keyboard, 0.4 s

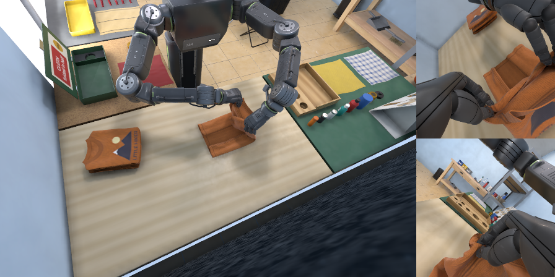R 180 681 567, 40 90 18, 82 -44 37, 0, tips 12 32 104, 18 44 106, 2 41 107, -10 38 102, -23 40 92. L 236 682 434, 15 99 8, 88 -17 44, 0, tips 11 -36 104, 18 -46 105, 4 -47 106, -11 -40 102, -23 -42 92. Base. Camera 819, 7 88 48, 100 -8 0

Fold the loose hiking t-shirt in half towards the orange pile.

R> a30 f10 s14 i1 l3 L> a29 f9 s14 i1 q2 l1
